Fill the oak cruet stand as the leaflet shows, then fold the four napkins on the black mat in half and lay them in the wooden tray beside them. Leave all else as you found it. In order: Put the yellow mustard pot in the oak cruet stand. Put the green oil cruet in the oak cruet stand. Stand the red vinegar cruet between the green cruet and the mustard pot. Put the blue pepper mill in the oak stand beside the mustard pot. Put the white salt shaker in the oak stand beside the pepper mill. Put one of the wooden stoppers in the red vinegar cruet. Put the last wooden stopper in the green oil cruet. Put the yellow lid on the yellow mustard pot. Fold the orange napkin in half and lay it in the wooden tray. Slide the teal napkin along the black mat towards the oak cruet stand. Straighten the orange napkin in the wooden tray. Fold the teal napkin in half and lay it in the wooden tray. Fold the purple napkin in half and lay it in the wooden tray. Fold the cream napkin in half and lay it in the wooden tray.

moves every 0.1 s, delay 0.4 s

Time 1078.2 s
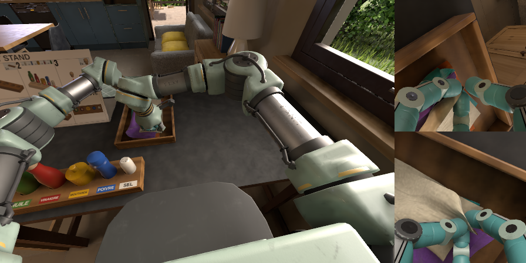C548 R456607355498593536506536407000t500500639i510508648m493505646e527540332 L423605405505581558476445580005t500515647i508497646m492497646e399559304 E490548

R502500499499495498500
L501499499
R501499499500498499500
hold
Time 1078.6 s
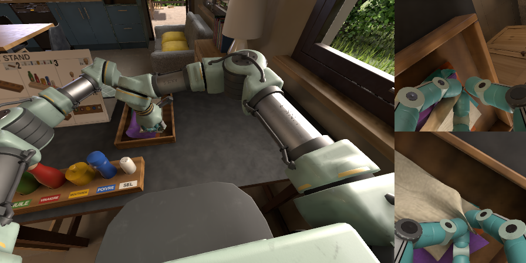C548 R456608355499594534517534407000t500500639i510508648m493505646e526540332 L422605405505581558476445580005t500515647i508497646m492497646e398559303 E490548

R501498499
hold
hold
Rt500476509i509503499m488505500 Lt500506500i512491501m489492501
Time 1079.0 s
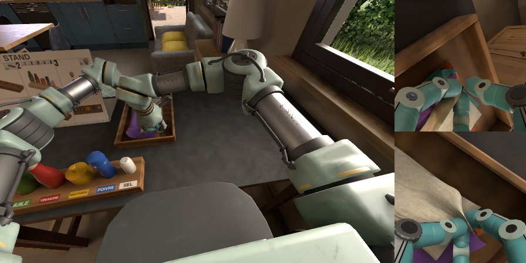C548 R456608355499594533521533408000t500500639i510508648m493505646e526540332 L422605405505581558476445580005t500515647i508497646m492497646e398559303 E490548

Rt500470510i512504498m484507500 Lt500507500i515489501m486490501
Rt500468510i513506498m484508500 Li516489501m485490501
Rt500491502i506503500m494504500 Li506496501m494496501
Rt500504499i501501501m500501500 Li500501500m499500500
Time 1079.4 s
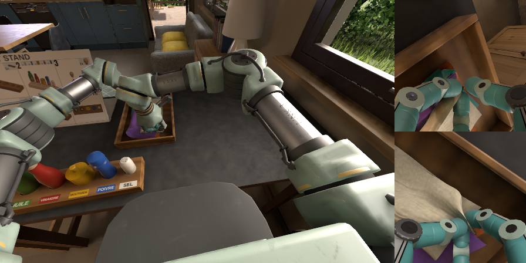C548 R456608355500594534522533408001t500498639i511507647m492505646e526539332 L422605405505581558476445580007t500516647i508496646m491496646e398559303 E490548

Rt500512496i494497499m507496498 Li497502500m502502500
Rt500517493i485492493m516491493
Rt500504499i497499499m502499499
Rt500497502i503502502m496502502 Lm501500500
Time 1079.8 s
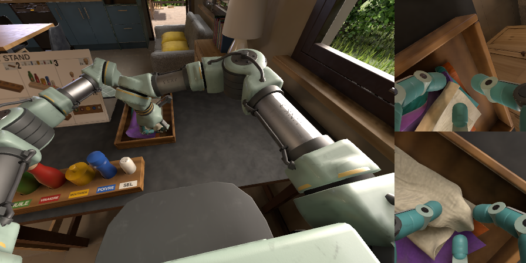C548 R456608355500594534522533408034t500473648i521512646m479512646e526539332 L422605405505581558476445580031t500522647i521487647m479488647e398559303 E490548

hold
hold
hold
hold
